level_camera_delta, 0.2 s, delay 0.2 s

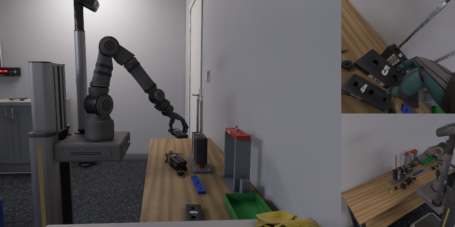R 36 261 1296, 0 100 4, 98 -1 17, 43, tips 13 13 104, 19 67 105, 5 71 105. Base. Camera 438, 0 13 99, 100 0 0

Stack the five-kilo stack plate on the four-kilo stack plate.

R492553499501497501485t502543482i498477494m499474492 B500500500
